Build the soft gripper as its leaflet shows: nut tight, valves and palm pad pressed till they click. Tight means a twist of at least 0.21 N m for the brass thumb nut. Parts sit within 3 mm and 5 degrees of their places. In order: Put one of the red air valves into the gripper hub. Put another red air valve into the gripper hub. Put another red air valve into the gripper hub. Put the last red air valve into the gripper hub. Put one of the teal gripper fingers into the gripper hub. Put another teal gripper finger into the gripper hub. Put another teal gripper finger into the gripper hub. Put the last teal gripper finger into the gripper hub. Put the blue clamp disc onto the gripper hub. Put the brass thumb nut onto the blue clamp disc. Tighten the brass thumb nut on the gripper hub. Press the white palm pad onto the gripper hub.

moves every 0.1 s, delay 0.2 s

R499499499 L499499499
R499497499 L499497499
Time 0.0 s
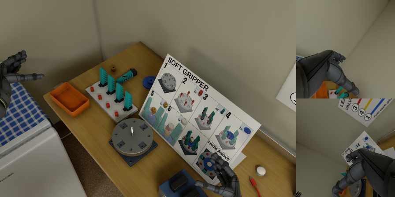C552 R538668326421483558557514581080t513490603i518589604m503590605r489590602l476588586e546704214 L420634386573517566565510425081t513510603i518411604m503411605r489410602l476412586e333648325

R499492499e500493501 L499492499e501493501
R500485499e500485501 L500484499e501484501
R500476499e500477501 L500476498e501476501
R500469498e502471501 L500468498e501471501
R499466498e503469501 L499466498e501470501
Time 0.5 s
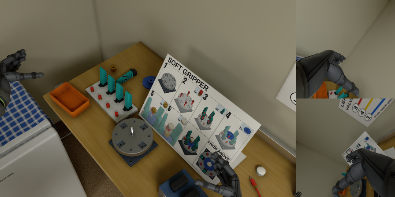C552 R538666326421483558557514581080t513490603i518589604m503590605r489590602l476588586e546702214 L420632386573517566565510425081t513510603i518411604m503411605r489410602l476412586e333646325

R499467498e502470501 L499467499e501471501
R499470499e501471501 L499470499e501472501
R499471499e500472501 L499472499e500472501
R500472499e500472501 L499472499e500471500
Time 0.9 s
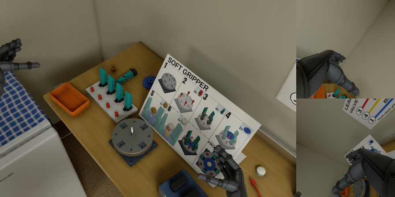C552 R538657326421483558557514581080t513490603i518589604m503590605r489590602l476588586e546693214 L420622386573517566565510425081t513510603i518411604m503411605r489410602l476412586e333637325

R500472499e499473501 L499472499e500472500
R500471499e500472501 L499470499e501471500
R499471499e500472501 L500471499e501472501
R499471499e500472501 L500471499e501471501
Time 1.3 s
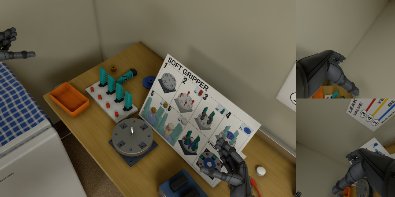C552 R538648326421483558557514581080t513490603i518589604m503590605r489590602l476588586e546684214 L420613386573517566565510425081t513510603i518411604m503411605r489410602l476412586e333628325

R499473499e499473501 L500474498e500472500
R499478499e497476500 L499478498e499473500
R499485499e497484500 L499485498e499481500
Re498491500
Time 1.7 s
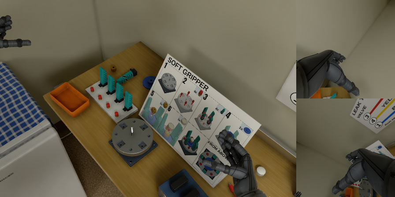C552 R538639326421483558557514581080t513490603i518589604m503590605r489590602l476588586e546675214 L420605386573517566565510425081t513510603i518411604m503411605r489410602l476412586e333619325

R500497498
hold
hold
hold
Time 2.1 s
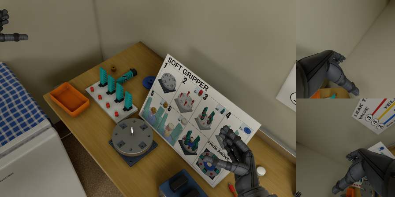C552 R538636326421483558557514581080t513490603i518589604m503590605r489590602l476588586e545671214 L420601386573517566565510425081t513510603i518411604m503411605r489410602l476412586e333615325

hold
B501501499
R499499499 B505507494
B512516485
B519527475
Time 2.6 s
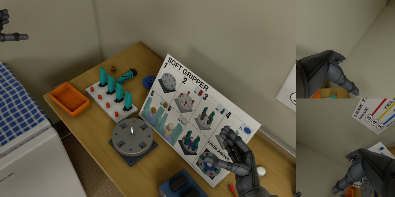C552 R538635325421483559557514581080t513490603i518589604m503590605r489590602l476588586e545671214 L421601386573517566565510425081t513510603i518411604m503411605r489410602l476412586e333615325

B526536467
B533544460
B538549455
B540552451
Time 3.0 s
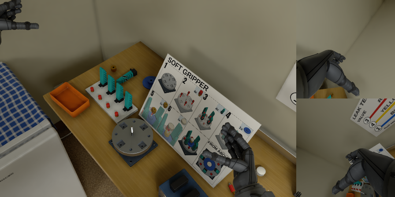C552 R538635330426482564563514576080t513490603i518589604m503590605r489590602l476588586e538671217 L425601398578517560559510420081t513510603i518411604m503411605r489410602l476412586e333615341

B541553450
B540553451
B538550454
B533544459
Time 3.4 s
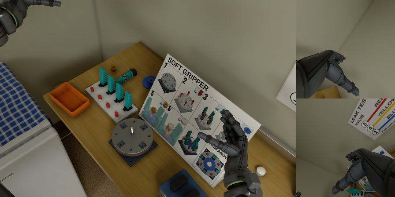C552 R538636339435483574573515567080t513490603i518589604m503590605r489590602l476588586e524671227 L437601423586517548547510412081t513510603i518411604m503411605r489410602l476412586e337614378

B528537466
B521528474
B513519483
B506508492
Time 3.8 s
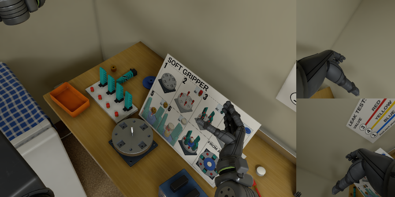C552 R539635347444483581580515558080t513490603i518589604m503590605r489590602l476588586e512671236 L448601442591517538537510408081t513510603i518411604m503411605r489410602l476412586e345615409

hold
hold
hold
hold
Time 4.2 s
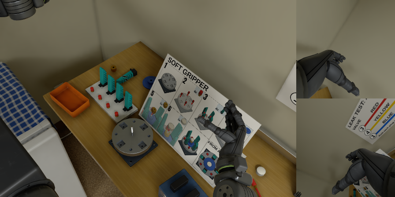C552 R540635347446483582581514557080t513490603i518589604m503590605r489590602l476588586e509671239 L451601443592517536535510407081t513510603i518411604m503411605r489410602l476412586e348614417

hold
hold
hold
hold
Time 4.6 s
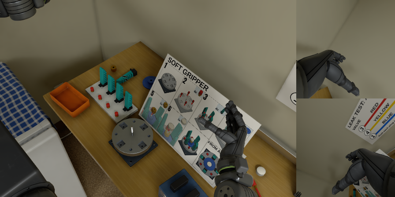C552 R540636347446483582581514557080t513490603i518589604m503590605r489590602l476588586e509671239 L451601444591517536535510407081t513510603i518411604m503411605r489410602l476412586e348615417

hold
hold
hold
hold
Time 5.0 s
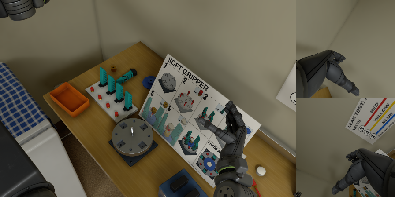C552 R540635347446483582581514557080t513490603i518589604m503590605r489590602l476588586e509671239 L451601443591517536535510407081t513510603i518411604m503411605r489410602l476412586e348615417

hold
Li501500500r500507501l500501501
Lm501500500r500532497l501517506
Li502500500m502500500r501553476l505544499
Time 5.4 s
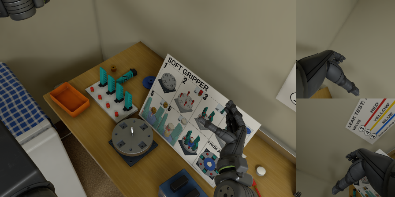C552 R540636347446483582581515557080t513490603i518589604m503590605r489590602l476588586e509671239 L451601444591517536535510407081t513510603i518411604m503411605r489410602l476412586e348615417

Lr502546460l506553476
Lr501523459l504535460
Lr501504476l501511467
Lr500500493l500500485
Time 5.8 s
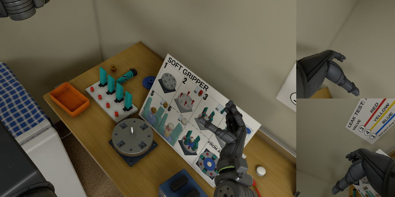C552 R540635347446483582581514557080t513490603i518589604m503590605r489590602l476588586e509671239 L451601444591517536535510407081t513510603i520411604m505411605r491466572l482464575e348615417

Lr500500498l501500498
L500501498500500501500r500500498l500500498
L505511497501502507500
L514529493503505517500l500500499
L525553487505510531500l500500499e519503509
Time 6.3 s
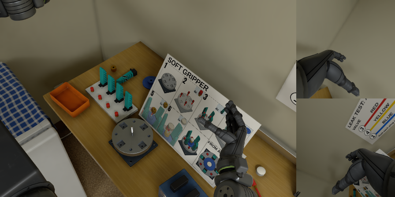C552 R540635347446483582581514557080t513490603i518589604m503590605r489590602l476588586e509671239 L451601444591517536535510407081t513511603i520411604m505411605r491467557l482468552e348615417

L533578479507516544500e527507513
L536601468509523555500e532515517
L532618456510531561500e538522517
L524628444510539564500l501500500e539531517
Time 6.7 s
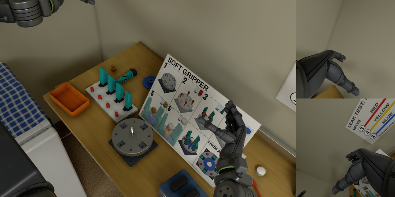C552 R540635347446483582581514557080t513490603i518589604m503590605r489590602l476588586e509671239 L457615441586540530523522405081t513511603i520411604m505411605r491466556l482467550e352615419

L513629434509545561500e541539514
L502621428507548556500e536545510
L493606428505548547500e531547505
L487586434503544538500e525543501
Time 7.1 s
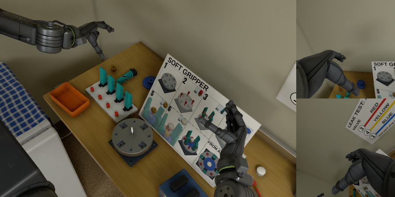C552 R540636347446483582581515557080t513490603i518589604m503590605r489590602l476588586e509671239 L466655425550586511469530410081t513511603i520411604m505411605r491466556l482467550e364623424

L486565445501536528500e518536499
L488542461500525518500e512526498
L493523477499514510500
hold
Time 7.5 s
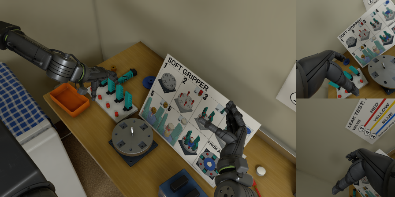C552 R540636347446483582581515557080t513490603i518589604m503590605r489590602l476588586e509671239 L462686404508600502422507438081t513511603i520411604m505411605r491466556l482467550e373637425

L498502497499502501500
hold
L499499500
hold
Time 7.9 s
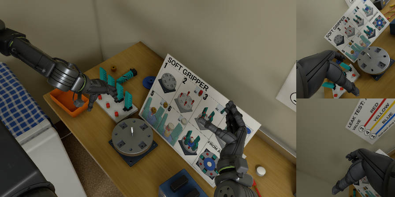C552 R540635347446483582581514557080t513490603i518589604m503590605r489590602l476588586e509671239 L460692398500600500415500448081t513511603i520411604m505411605r491466556l482467550e375641425

hold
hold
L498499499
hold
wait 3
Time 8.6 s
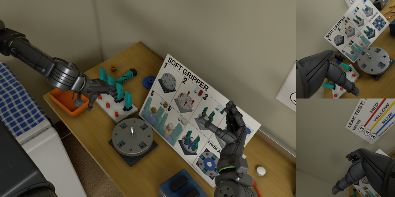C552 R540636347446483582581514557080t513490603i518589604m503590605r489590602l476588586e509671239 L460692398500600500415500448081t513511603i520411604m505411605r491466556l482467550e375641425

L500497504t500495501i500508501m500505500
L502497510t500490501i500513501m500511500
L505509520501500499500t500489501i500514501m500512500
L507524528501500498500t500487500i500511500m500512500
L508540534t500488500i500511500m500512500
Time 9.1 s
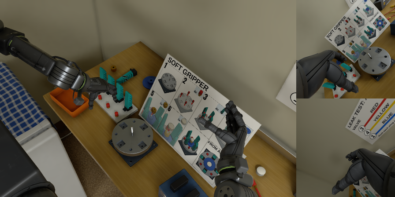C552 R540635347446483582581514557080t513490603i518589604m503590605r489590602l476588586e509671239 L461691400500600500415500448071t513503604i520422605m505418605r491466556l482467550e374640425

L509550536501500497500t500488500i500511500m500512500
L508556536502500497500t500487500i500510500m500512500
L508560533i500505500m500505500e506522495
L506561528502501497500t500497500i500504500m500505500e509521495
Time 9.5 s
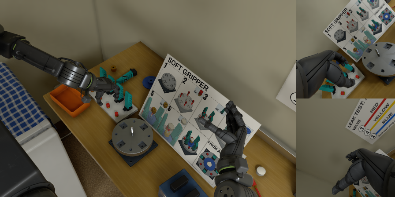C552 R540635347446483582581515557080t513490603i518589604m503590605r489590602l476588586e509671239 L464703410502600501415502448042t513489605i520435606m505433605r491466556l482467550e373643424

L505560523t500497500m500503500
L502551515t500492499i500506499m500506499r500500499
L500540507501500499500t500499500i500500499m500501500r501500500
L499524502t500501500i500499500r501500500
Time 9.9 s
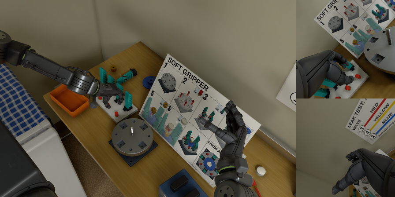C552 R540636347446483582581515557080t513490603i518589604m503590605r489590602l476588586e509671239 L466722419504600502414505449029t513482605i520441606m505440605r491466556l482467550e375650423

L499512500t500503500r500500501
L499504500501500499500r499500500
hold
hold
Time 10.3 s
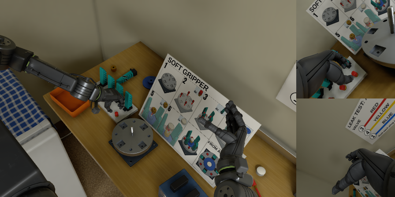C552 R540635347446483582581514557080t513490603i518589604m503590605r489590602l476588586e509671239 L467730421505600503414505449028t513481604i520440605m505440605r492466556l482467550e377655421

hold
L499509499
L500518499
L500524499
L500523500
